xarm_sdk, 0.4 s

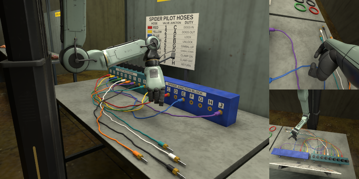R 396 -12 93, 20 20 -96, -29 -92 -25, 11, tips 23 35 128, 23 77 131, 8 53 89, -14 48 79. Base. Camera 69 -822 415, 24 93 -29, 97 -25 0
arm.set_servo_cartesian([396.4, -12.2, 93.3, -165.3, -7.2, -19.5])
arm.set_gripper_position(81)
arm.move_thumb(22.6, 35.1, 128.4)
arm.move_index(23.3, 77.5, 130.5)
arm.move_middle(8.3, 52.9, 89.0)
arm.move_ring(-13.5, 48.5, 79.4)
base.move(0.0, 0.0, 0.0)

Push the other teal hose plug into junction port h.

arm.set_servo_cartesian([369.5, -89.0, 87.2, -169.0, -7.6, -36.2])
arm.set_gripper_position(84)
arm.move_thumb(22.7, 35.2, 128.4)
arm.move_index(23.2, 77.7, 130.3)
arm.move_middle(8.3, 53.0, 89.2)
arm.move_ring(-13.5, 48.1, 78.9)
base.move(0.2, 0.0, 0.0)
